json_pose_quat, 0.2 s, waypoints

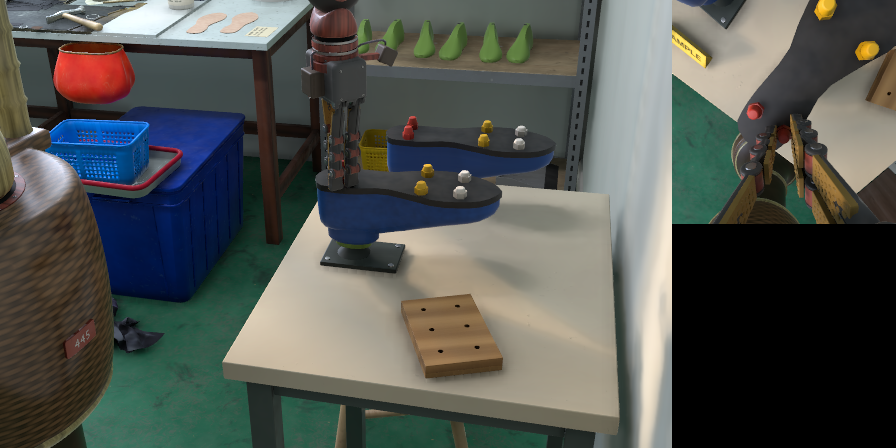R 436 339 155, 0 0 -100, 79 -62 0, 16. Camera 907 -718 697, -36 80 -48, 92 40 -3
{"arm": {"position": [0.436, 0.339, 0.155], "rotation": [0.000, -0.899, -0.438, 0.000], "gripper": 0.016}}

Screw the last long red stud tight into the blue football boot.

{"arm": {"position": [0.437, 0.339, 0.156], "rotation": [0.000, -0.900, -0.437, 0.001], "gripper": 0.031}}
